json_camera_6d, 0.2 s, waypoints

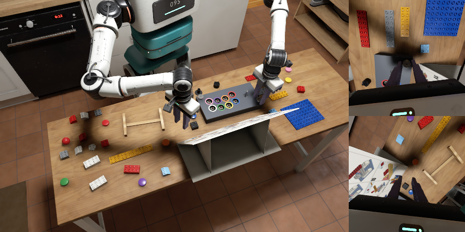R 29 26 1055, 1 56 83, -72 -58 39, 34. L 398 -82 1232, 0 56 83, 54 70 -47, 34. Base. Camera 1046, -1 -55 -83
{"right": {"position": [0.029, 0.026, 1.055], "rotation": [-0.696, 0.599, -0.395, -0.718, -0.576, 0.391], "gripper": 0.034}, "left": {"position": [0.398, -0.082, 1.232], "rotation": [0.845, -0.447, 0.294, 0.535, 0.702, -0.471], "gripper": 0.034}, "base": [0.000, 0.000, 0.000]}

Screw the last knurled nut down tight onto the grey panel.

{"right": {"position": [0.029, 0.026, 1.055], "rotation": [-0.695, 0.600, -0.395, -0.719, -0.575, 0.391], "gripper": 0.034}, "left": {"position": [0.398, -0.082, 1.232], "rotation": [0.502, -0.720, 0.479, 0.865, 0.415, -0.282], "gripper": 0.034}, "base": [0.000, 0.000, 0.000]}
